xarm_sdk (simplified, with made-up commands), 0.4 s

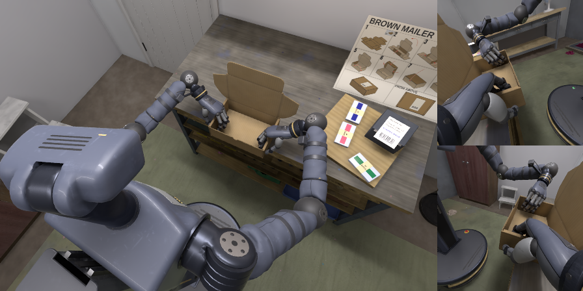R 479 -148 834, -49 13 -86, -1 99 15, 5, tips 20 40 122, 21 60 124, 4 60 123, -12 61 121, -27 64 109. L 482 91 836, -36 -19 -91, -9 98 -17, 33, tips 16 -26 123, 20 -71 125, 4 -78 125, -12 -73 121, -27 -91 109. Base. Camera 94 -258 1722, 32 29 -90, 49 -86 -11
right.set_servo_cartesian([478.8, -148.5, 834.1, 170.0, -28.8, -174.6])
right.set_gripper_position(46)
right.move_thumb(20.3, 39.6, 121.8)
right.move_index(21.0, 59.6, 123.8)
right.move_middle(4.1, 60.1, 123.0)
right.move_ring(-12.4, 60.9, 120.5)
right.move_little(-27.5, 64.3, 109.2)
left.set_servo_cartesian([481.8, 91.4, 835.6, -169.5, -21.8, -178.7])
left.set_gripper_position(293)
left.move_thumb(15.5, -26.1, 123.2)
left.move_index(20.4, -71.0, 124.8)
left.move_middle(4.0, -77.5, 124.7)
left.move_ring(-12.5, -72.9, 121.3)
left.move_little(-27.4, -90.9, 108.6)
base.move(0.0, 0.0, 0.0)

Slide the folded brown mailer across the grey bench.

right.set_servo_cartesian([491.8, -127.6, 829.1, 170.0, -30.8, -176.7])
right.set_gripper_position(0)
right.move_thumb(18.2, 54.6, 116.6)
right.move_index(20.1, 49.1, 120.8)
right.move_middle(4.1, 57.6, 123.1)
right.move_ring(-12.5, 60.7, 120.4)
right.move_little(-28.6, 63.2, 109.2)
left.set_servo_cartesian([519.7, 112.3, 832.0, -169.6, -8.8, -182.1])
left.set_gripper_position(329)
left.move_thumb(15.6, -20.2, 124.2)
left.move_index(21.4, -72.4, 125.5)
left.move_middle(4.0, -73.3, 125.1)
left.move_ring(-12.4, -72.4, 121.2)
left.move_little(-27.6, -84.8, 109.4)
